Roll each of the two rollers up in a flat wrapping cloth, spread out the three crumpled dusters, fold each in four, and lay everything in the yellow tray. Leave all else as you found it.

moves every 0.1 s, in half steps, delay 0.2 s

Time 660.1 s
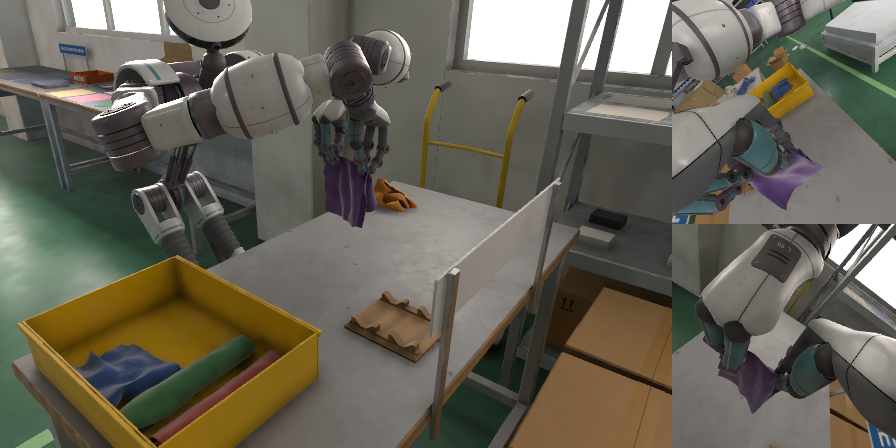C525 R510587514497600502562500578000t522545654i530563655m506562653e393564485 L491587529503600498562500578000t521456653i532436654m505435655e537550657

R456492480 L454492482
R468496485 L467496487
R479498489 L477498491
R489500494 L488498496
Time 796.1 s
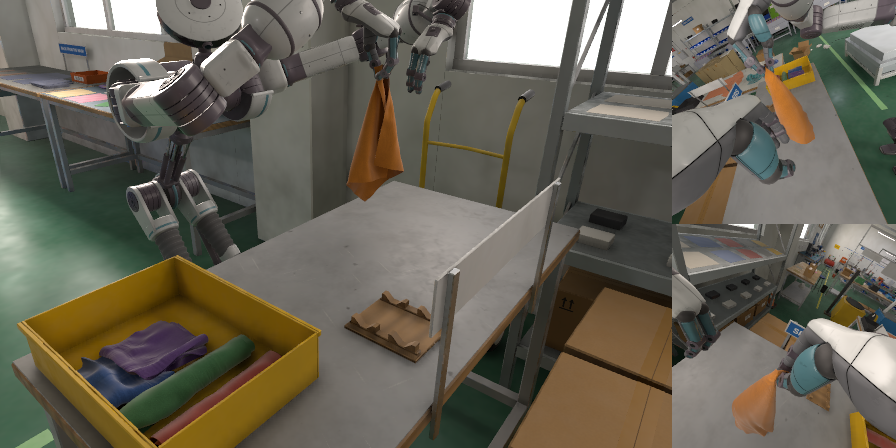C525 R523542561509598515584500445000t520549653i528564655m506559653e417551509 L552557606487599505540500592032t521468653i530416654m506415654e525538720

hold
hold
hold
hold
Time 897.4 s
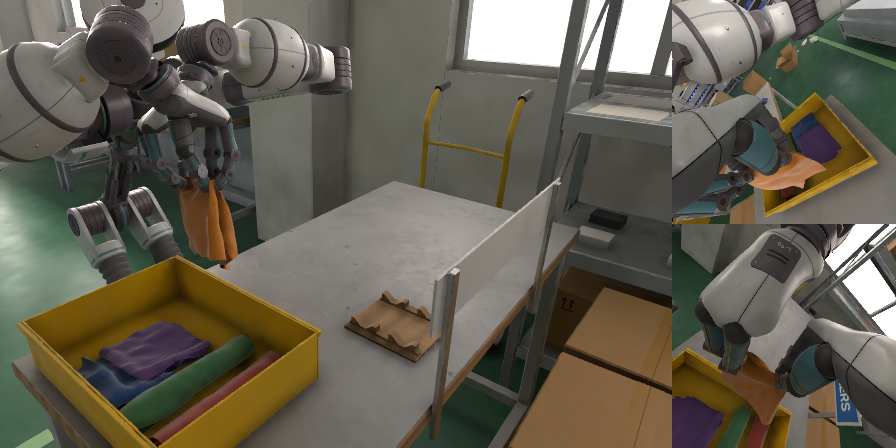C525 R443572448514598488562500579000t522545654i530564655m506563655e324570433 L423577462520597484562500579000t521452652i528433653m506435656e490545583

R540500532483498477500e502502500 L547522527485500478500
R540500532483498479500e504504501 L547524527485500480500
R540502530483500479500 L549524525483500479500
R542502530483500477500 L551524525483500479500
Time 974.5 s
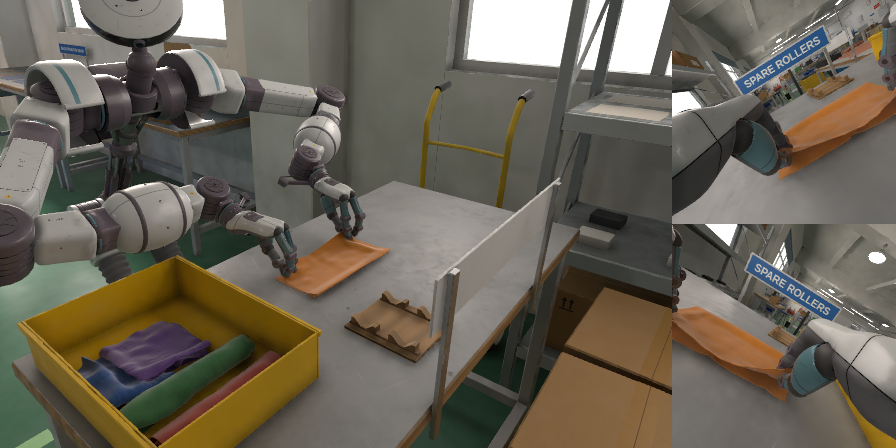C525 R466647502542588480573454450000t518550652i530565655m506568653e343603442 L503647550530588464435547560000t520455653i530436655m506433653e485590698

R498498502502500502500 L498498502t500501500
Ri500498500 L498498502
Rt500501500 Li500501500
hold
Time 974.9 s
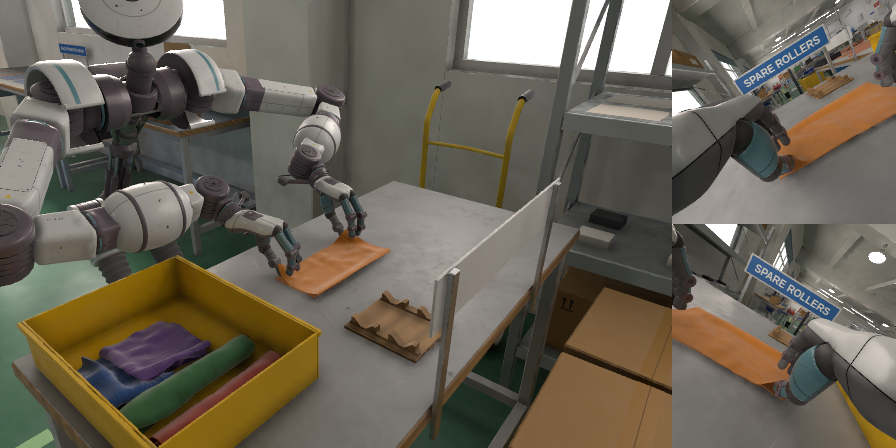C525 R465647502542589480574454450022t521537653i530579654m506579654e343603442 L503647550529589464434546560021t521463653i530421655m506421655e485590699

hold
R493498505501500504500e506490497 L495500505503498505500
R486498510505502511500e509484495 L488498511509498507500
R480494513510502517500 L481494518516500512500
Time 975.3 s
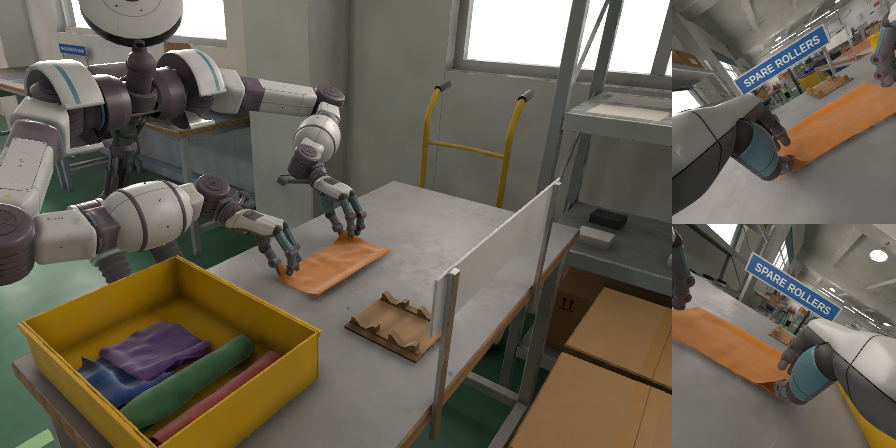C525 R465647502541589481574455450020t521538653i530578654m506578654e343602442 L502647550529589465434545560020t521462653i530422655m506421655e485590699

R475490517511500524500 L479490521520500515500
R474484517512498528500 L479484519524502517500
R480474513514494530500 L484474516526504518500e514466488
R491462507512490528500 L491462509526510518500
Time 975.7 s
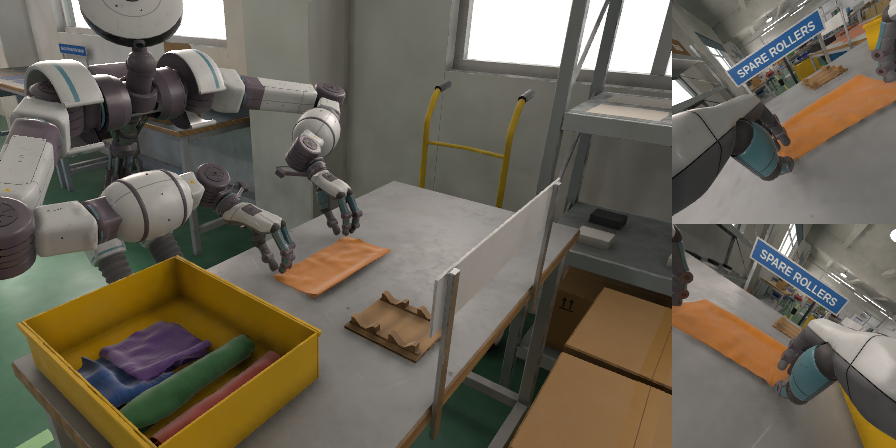C525 R461646505531594485578466447020t521538653i530578654m506578654e345599441 L499646554522594473430534563020t521462653i530422655m506421655e486587699

R500456500511486526500e512442489 L498456500524516515500
R507452495507482521500 L507452493520520513500
R511452491506478515500 L512454489515522510500
R516456490505476511500 L514454488509524507500
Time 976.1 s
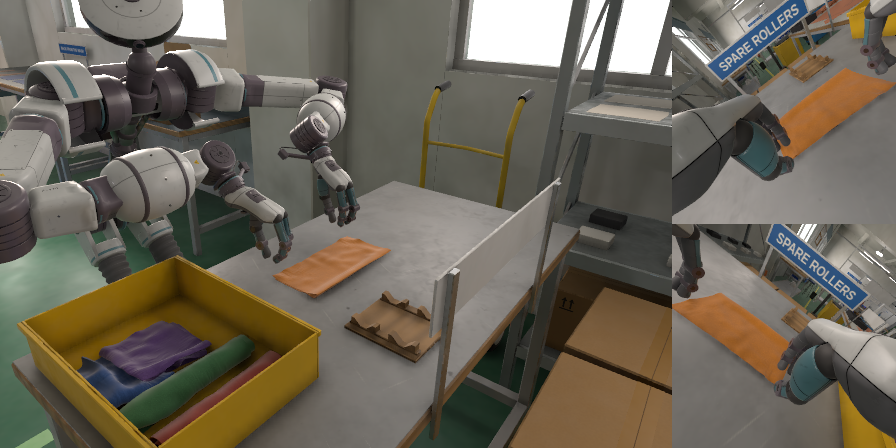C525 R458638507510599495587488452020t521538653i530578654m506578654e347590439 L496638556508599491433512573020t521462653i530422655m506421655e488580696

R516458488505474509500 L514456488507524505500
R514460488503478506500 L514462490505522505500
R512468489503482506500e493470495 L514468490505520505500
R509476493503486505500 L509478493504514503500
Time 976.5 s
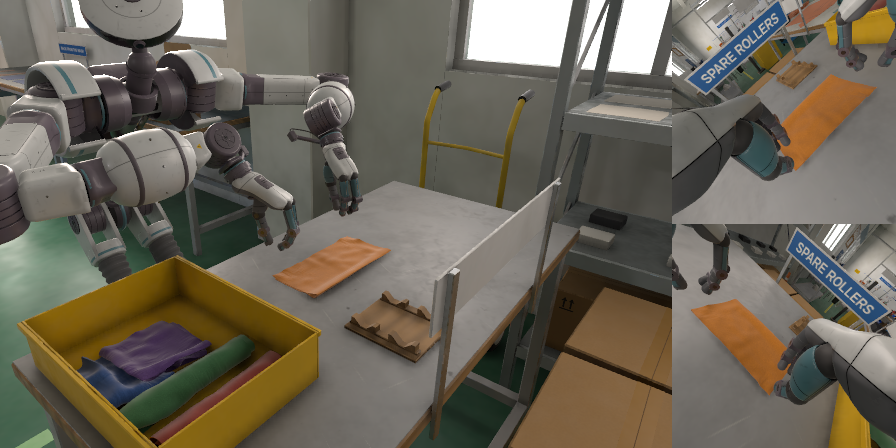C525 R460629505503600498595497468020t521538653i530578654m506578654e346581438 L499629554502600498446503584020t521462653i530422655m506421655e490576694

R507484495502490502500 L507482495502510502500
R503494496
hold
hold
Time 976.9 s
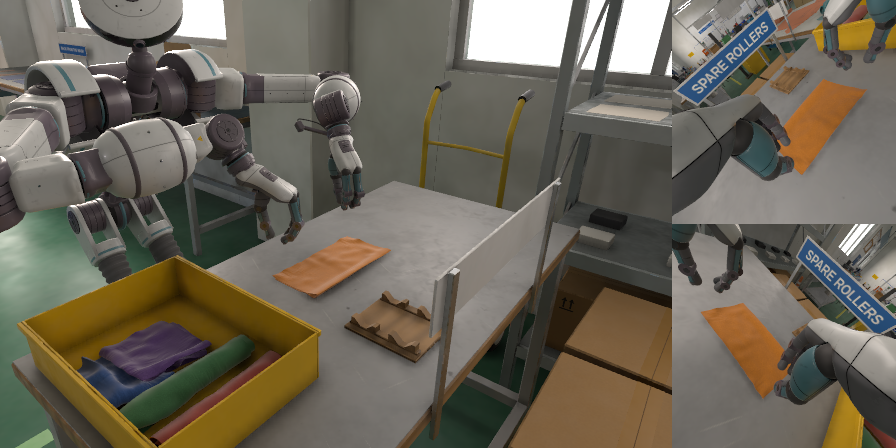C525 R462625504500600500597500477020t521538653i530578654m506578654e345577437 L500624553500600500455500589020t521462653i530422655m506421655e491574692

hold
R508500499500494500500t500496500i500505500m500504500 L497500495500506500500t500503500i500497500m500497500
R519500497500486500500t500492500i500508500m500508500 L493500491500514500500t500507500i500493500m500493500
R529500492502478500500t500490500i500511500m500510500 L492500485500520500500t500510500i500490500m500490500
R538500489502474500500t500489500i500511500m500511500 L490500483500526500500t500511500i500489500m500490500
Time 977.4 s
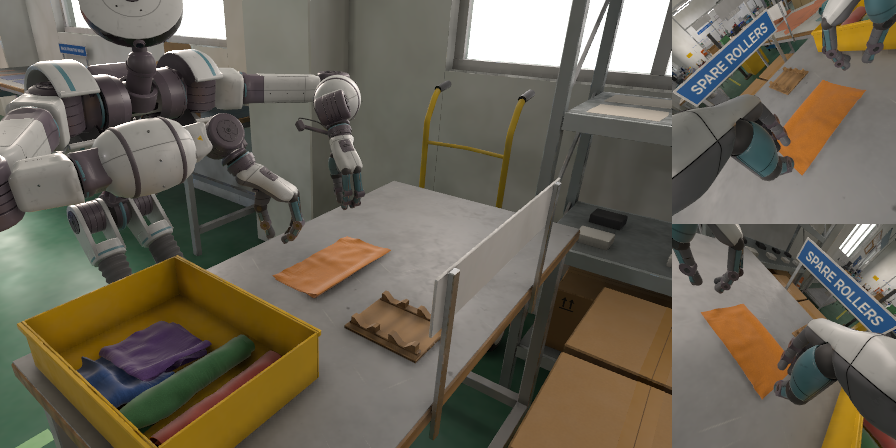C525 R462625504500600500597500477020t521537653i530578654m506579654e345577437 L500624553500600500455500589021t521463653i530422655m506421655e491574692

R544498488500470500500t500490500i500509500m500509500 L489500478500530500500t500510500i500490500m500490500
R546498488500468498500e520494503 L487498478500534500500
R548498488500466498500e522494505 L487498478500534500500e511496477
R546500488500466500500e525498507 L485498478500534500500
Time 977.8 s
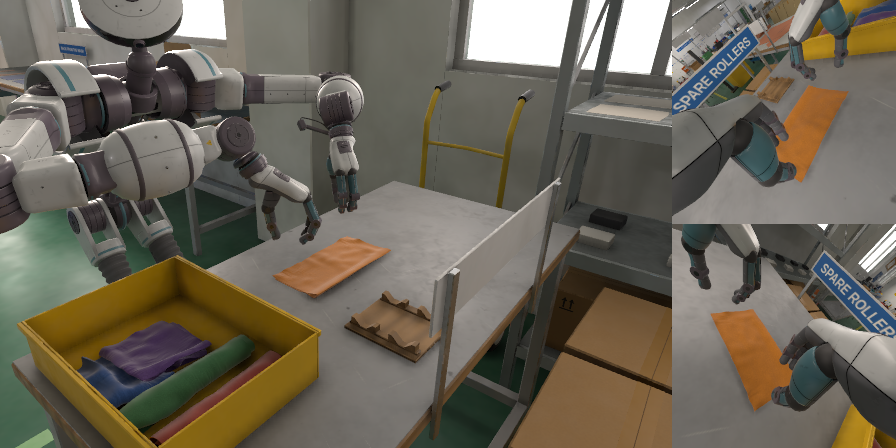C525 R470624502500600500600500497048t521524653i530593654m506593654e348577438 L498624549500600500473500596047t521475653i530408655m505408655e493575689

R548496486502466500500e529498508 L485496476498534500500
R546504488502466500500 L483504477500534502500
R547504492502466498500 L485504476500534500500
R549502499502466498500 L483502474498534498500
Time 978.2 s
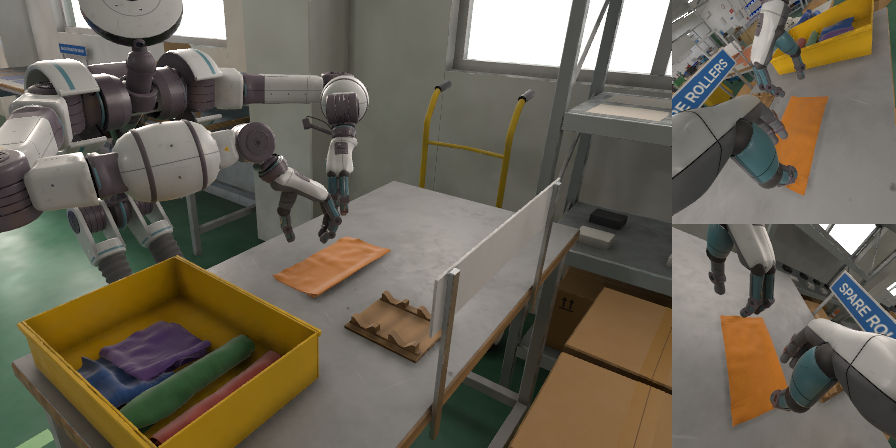C525 R480624500499600500598501521054t521521653i530595654m506595654e354575439 L495624544501600500498500600053t521479653i530405655m505405655e495574684

R547508509502466500500 L481508473498534498500
R548508515502466502500 L479510473498534498500
R548510517502466502500e561512527 L479510473500534498500e512506459
R548512517504466503500e563512529 L479512473498534498500e512506457
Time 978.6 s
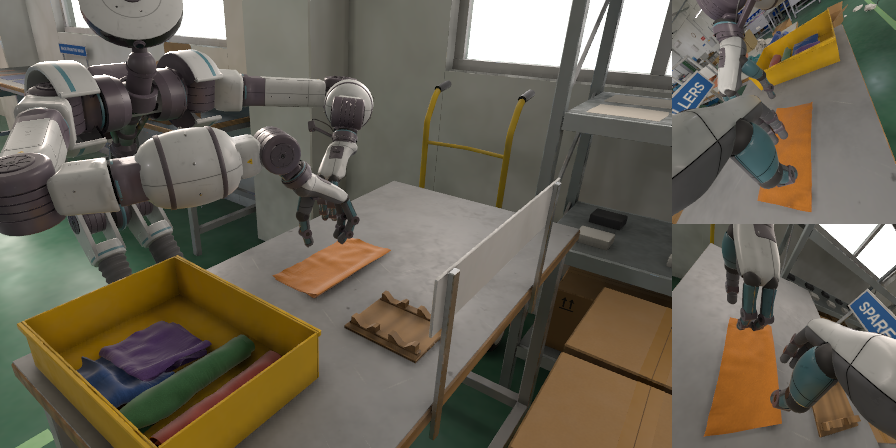C525 R490625500499600501589500545054t521521653i530595654m506595654e363578442 L491625539502600499523501597053t521479653i530405655m505405655e498577677

R548514519504466503500e564516533 L479514473498534498500
R543520522504468503500e564520537 L479520473498532498500
R537528525502472500500 L484526472498528498500
R527536526500478500500 L487536474500524498500
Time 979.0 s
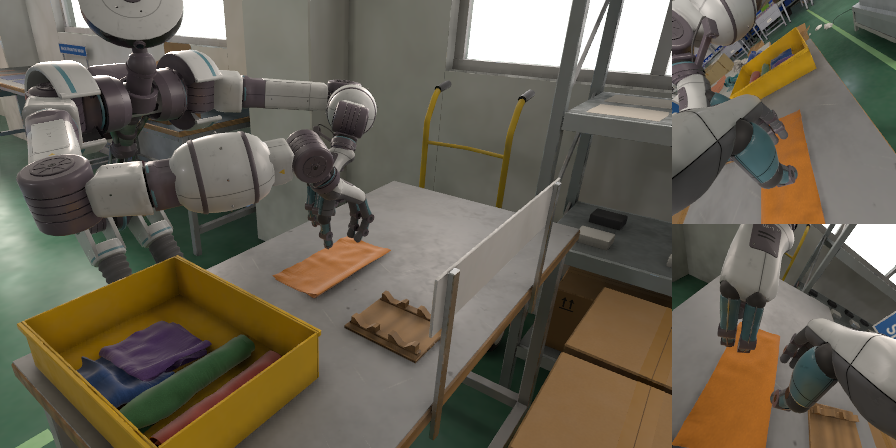C525 R499628504497600503575501566054t521521653i530595654m506595654e376581449 L487628533503600498546500589053t521479653i530405655m505405655e500579668

R515538522500486500500 L491536481500516498500
R508526515500492500500 L496526487500510500500
R501512508 L497514494
hold
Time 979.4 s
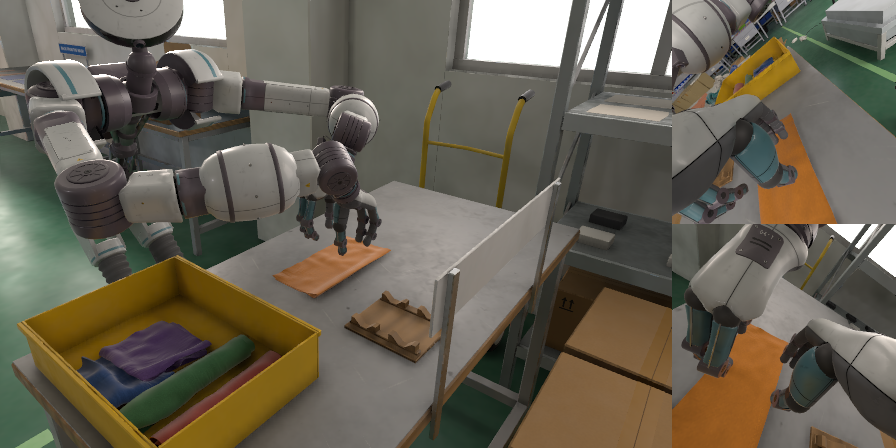C525 R505633509496600503564500577054t521521653i530595654m506595654e386586456 L485633528504600497560500580053t521479653i530405655m505405655e502583660

R498500500
hold
R500502500
R500506500 L502506500
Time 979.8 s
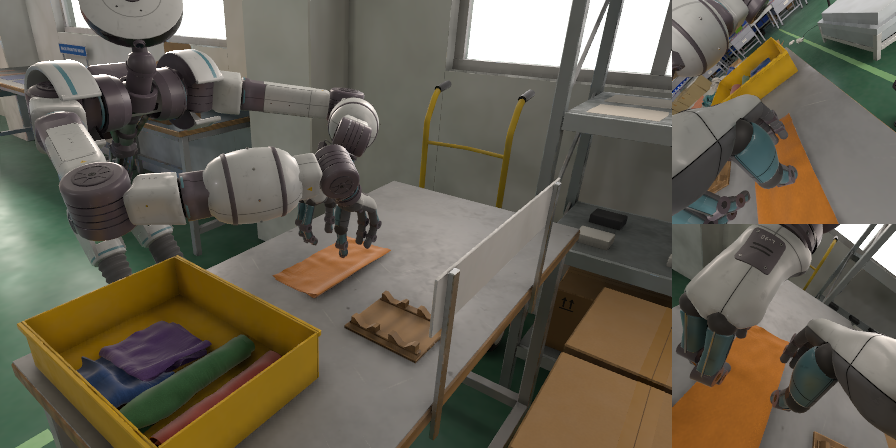C525 R506636510496600503562500578054t521521653i530595654m506595654e386587456 L484636527504600497562500578053t521479653i530405655m505405655e502584659

R500514502 L502514498
R498522502498500498500 L502522498
R498526502 L502526498
R496530501 L502530498502500502500
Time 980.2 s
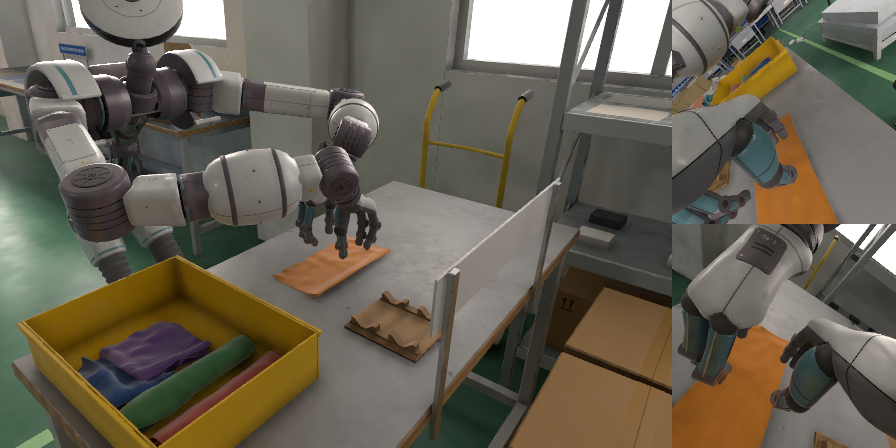C525 R505637510495600503562500578054t521521653i530595654m506595654e386588456 L485637527504600497562500578053t521479653i530405655m505405655e502584659

R495532503e494510499 L503532496
R495534503 L505534497
R498530502500500498500 L505532497
R498530502 L502530498
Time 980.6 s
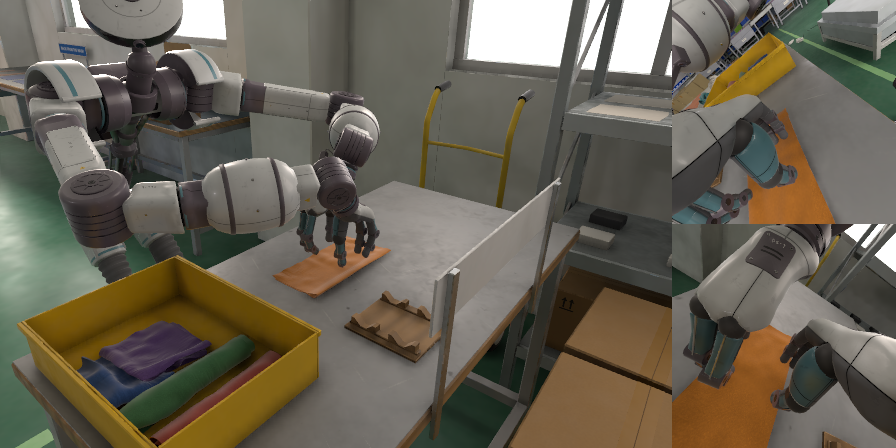C525 R505642511496600503562500578054t521521653i530595654m506595654e385591456 L485642527503600497562500578053t521479653i530405655m505405655e501587658

R500524502 L500524500500500500500
R500518500498500500500 L500516500e500500498
R500512500 L500512500
hold
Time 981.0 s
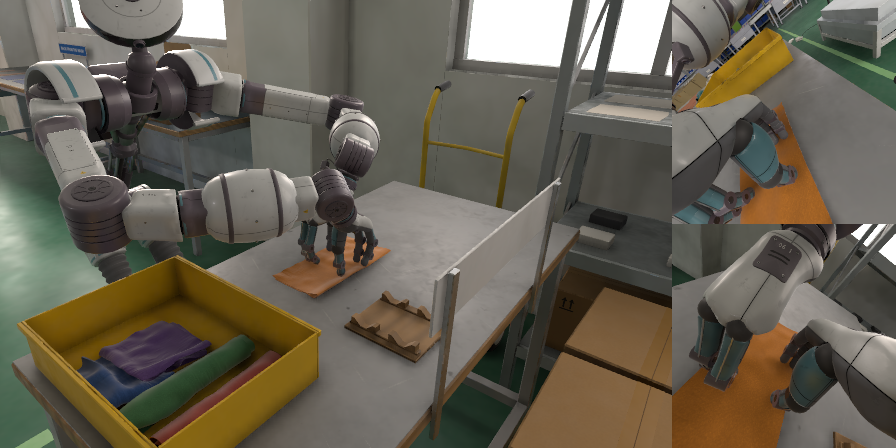C525 R504649511497600503562500578054t521521653i530595654m506595654e384594457 L485649526503600498562500578053t521479653i530405655m505405655e501590657

R500506500m500501501 Li500499500
hold
Ri500501501 Lt501501500
Rt500502500i500499501m500500501 Lt500498500i500501500m500502500
Rt500505500i500496500m500496501 L502506500t500495500i500505500m500506500
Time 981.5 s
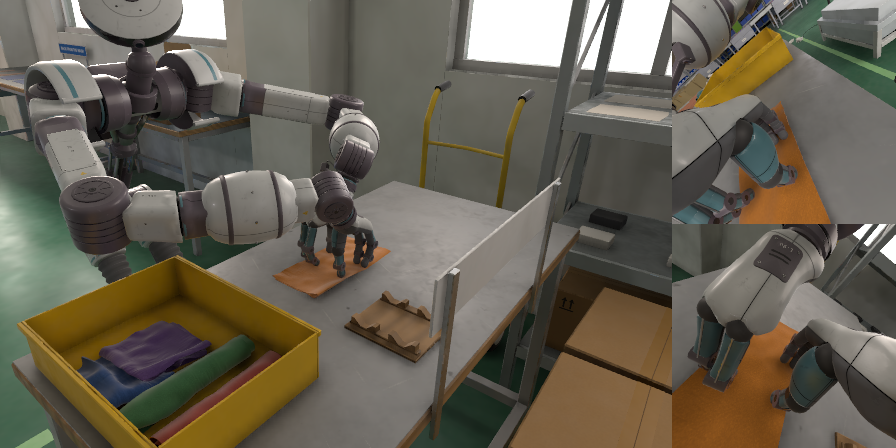C525 R504650511498600502562500578054t521520653i530595654m506594654e384594457 L485650526502600497562501578053t521479653i530406655m505405655e501590657

Rt500505500i500494499
Rt500505500i500494500m500495500 Lt500496500i500505500m500506500
Rt500504500i500496500m500495500 Lt500496500i500505500m500506500
Rt500504500i500496500m500495500 Lt500496500m500506500
Rt500504500i500495500m500496500 Lt500496500i500504500m500506499
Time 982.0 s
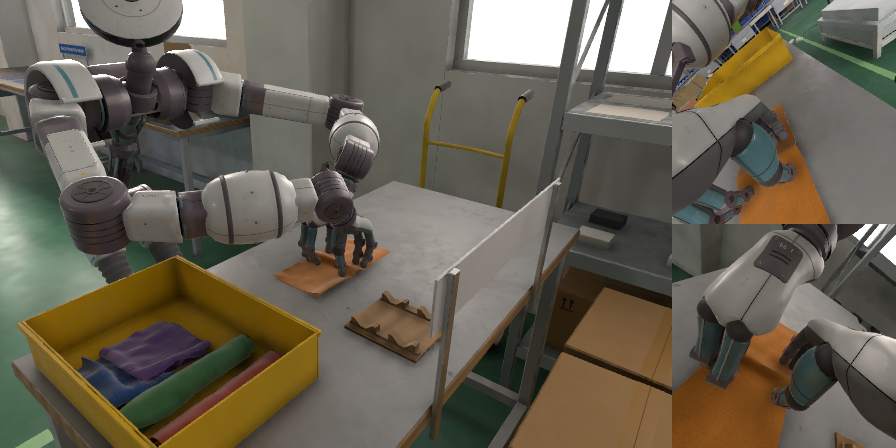C525 R504650511498600502562500578045t521525653i530590654m506591654e384594457 L485650526502600497562501578045t521475653i529409654m506410655e501590657

Rt500504500i500495500m500496500 Lt500496500i500504500m500506499
Rt500504500i500495500m500496501 Lt500496500i500504500m500505500
Rt500504500i500495500m500496501 Lt500495500i500504500m500504500
Rt500504500i500495500m500496500 Lt500495500i500504500m500505500
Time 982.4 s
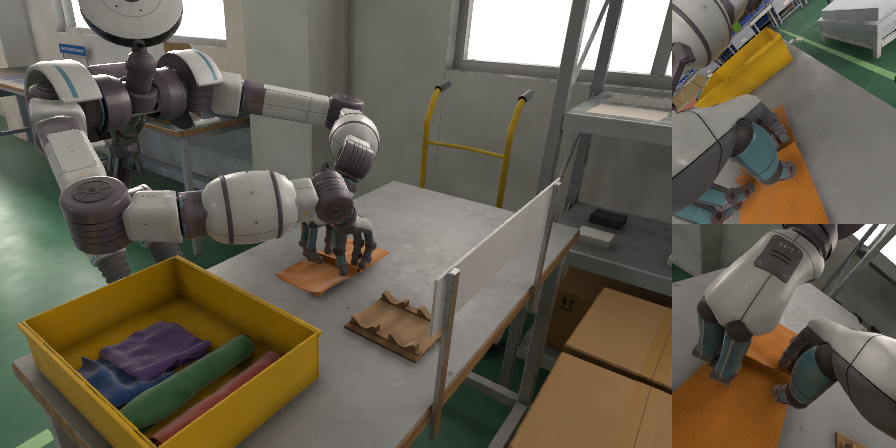C525 R504650511498600502562500578035t521529653i530585655m506585654e384594457 L485650526503600497562501578035t521471653i529414654m506418654e501590657

Rt500505500i500495500m500496500 Lt500495500i501504500m500505500
Rt500505500i500495500m500496500 Lt500495500i501504500m500505500
Rt500505500i500495500m500496501 Lt500495500i500504500m500505500
Rt500505500i500495500m500496501 Lt500495500i500504500m500505500
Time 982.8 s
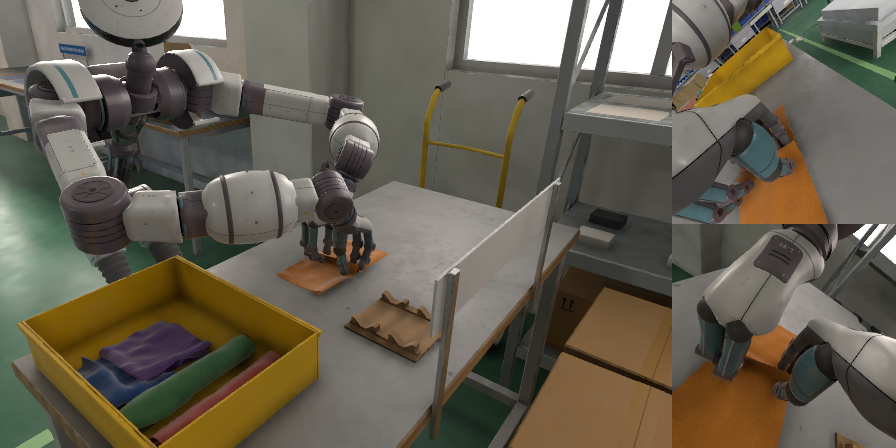C525 R504650511498600502562500578023t522535653i530578655m506578654e384594457 L485650526503600497562501578022t521465653i530420654m506425654e501590657

Rt500505500i500495500m500496500 Lt500495500i500504500m500505500
Rt500505500i500495500m500495500 Lt500495500i500504500m500505500
Rt499505500i500495500m500496500 Lt500494500i500504501m500505500
Rt499505500i500495500m500496500 Lt500494500i500504501m500506500
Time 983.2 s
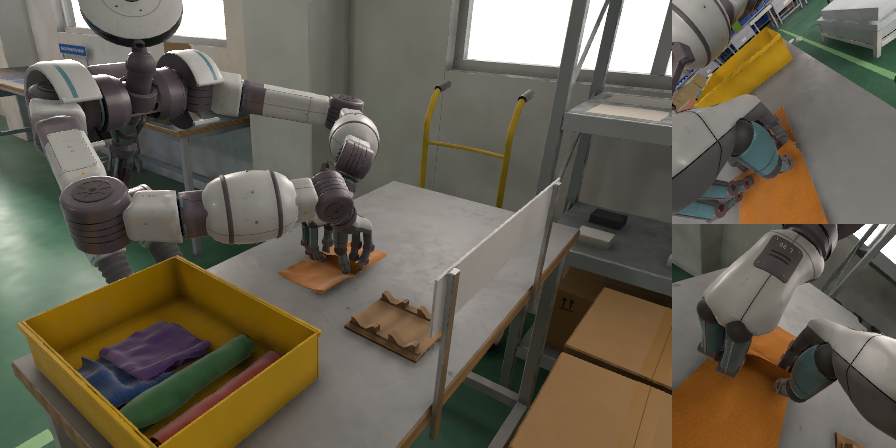C525 R504650511498600502562500578010t522541653i530571655m506572654e384594457 L485650526503600497562501578011t521460653i530425654m506431655e501590657

Rt500506500i500494500m500496501 Lt501493500i500505500m500506500
Rt500507499i500493499m500495500 Lt501493499i500507499
Rt500503499i500498499m500494500 Lt501497499i500507500m501502499
Rt500506498i500495498m500498499 Li500507499
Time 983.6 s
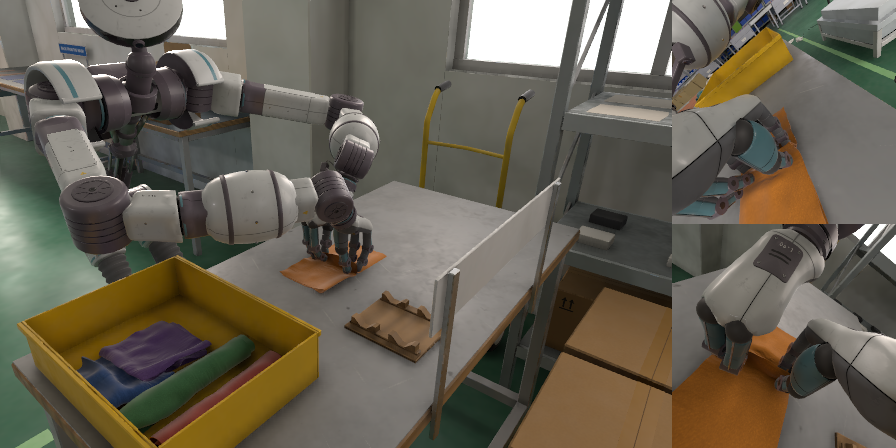C525 R504650511498600502562500578003t521544654i530567656m506568655e384594457 L485650526503600497562501578003t521456654i530430655m505435656e501590657

Rt501517495i499489496m500496497 Lt501489497i500505498m501505498
Rt502527491i499482493m500494496 Lt502477493i499510495m500509496
Rt503534487i499478491m501491495 Lt504467488i499517492m501512494
Lt505465486i499520491m501513493
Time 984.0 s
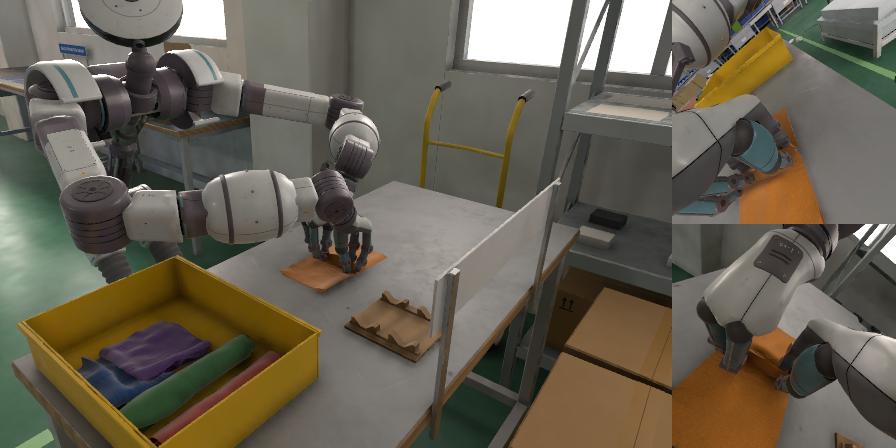C525 R504650511498600502562500578002t522544654i530566655m506565655e384594457 L485650526503600497562501578002t521458655i530434656m506436656e501590657

hold
hold
hold
hold
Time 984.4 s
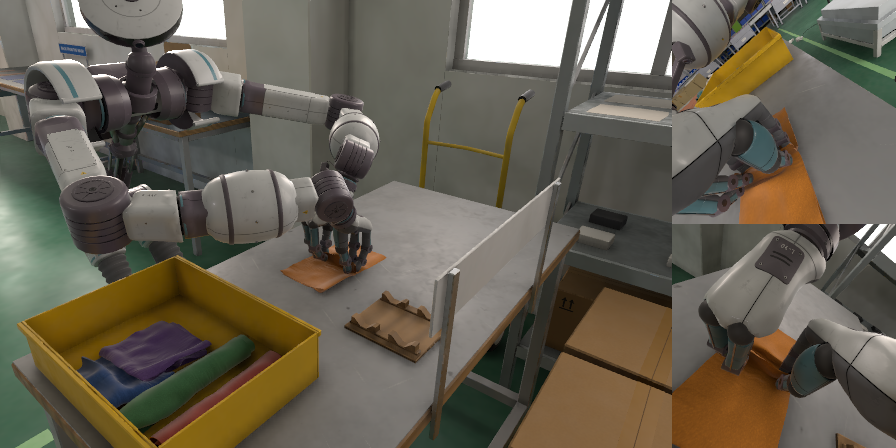C525 R504650512497600502562500578000t520545654i525566655m507566654e384594457 L485650526503600497562500578000t520455654i530434655m505436655e501590657

Lt505466486
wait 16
R503498496 L500500502
R503488496 L500488502
R503476496 L502476502
R500464498 L500464502
R500458498e501474494 L498460502
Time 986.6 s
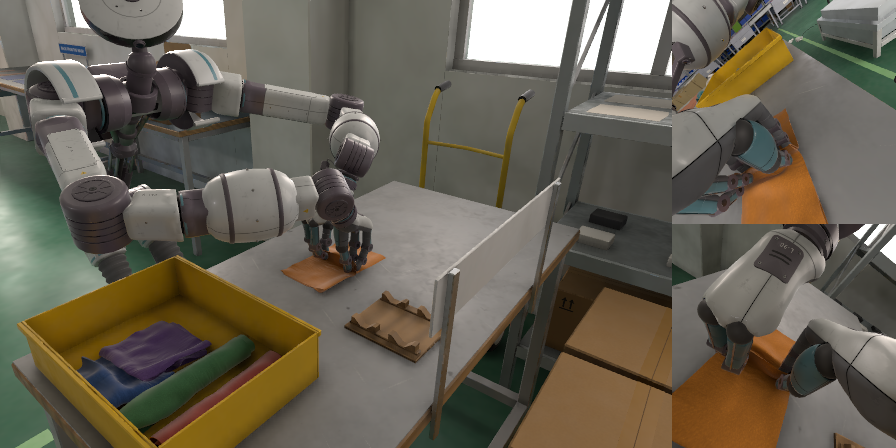C525 R504649511497600502562500578000t520545654i525566655m507566654e384594457 L486649526503600497562500578000t520454654i530434655m505436655e501589657

R500460498e501474494 L498464502
R500470498 L498474502
R503482496 L500482500
R503490496 L500492500
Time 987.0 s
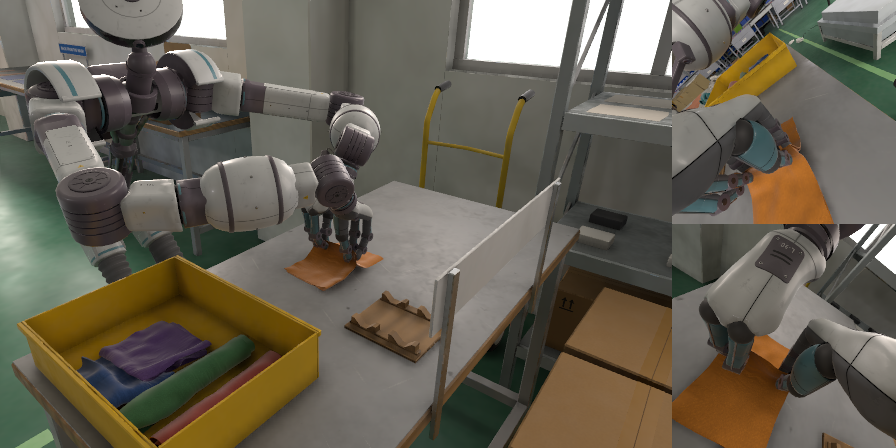C525 R504641511497600502562500578000t520545654i525566655m507566654e385590456 L486641526503600497562500578000t520454654i530434655m505436655e502587657

hold
hold
hold
R500488498 L498490502
R502478498 L498480502e502486500
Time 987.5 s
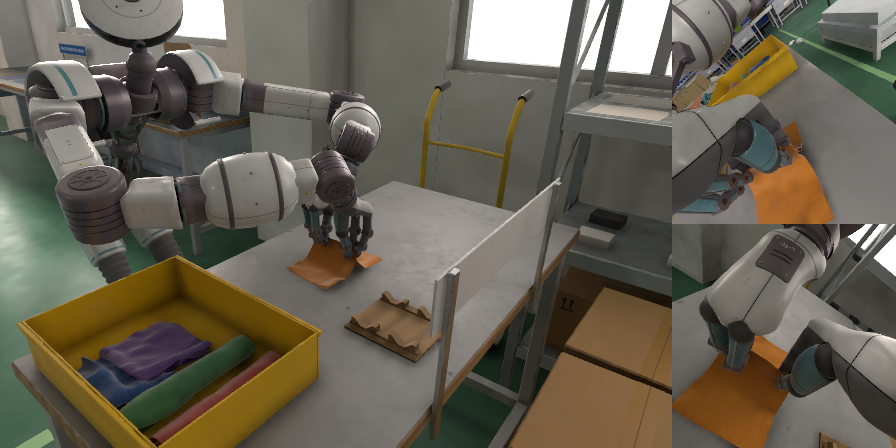C525 R504639511497600502562500578000t520545654i525566655m507566654e385589455 L486639526503600497562500578000t520454654i530434655m505436655e502586657

R502464498 L498468502e502480498
R500458498 L498460502e502480498
R501450496 L498452502e502480498
R501448496 L498450502e505480497
